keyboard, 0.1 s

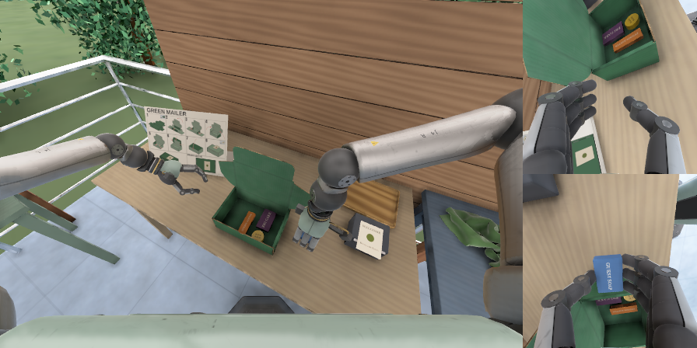R 150 553 223, 1 100 1, -54 1 -84, 35, tips 0 -28 144, 23 25 146, 0 25 146, -23 25 146. L -245 547 423, 77 64 0, -49 59 -64, 39, tips 0 29 145, 23 -28 146, 0 -28 146, -23 -28 147. Base. Head 0 49. Camera 1462, 0 75 66, 100 0 0

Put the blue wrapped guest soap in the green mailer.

R> a22 w9 q1 x15
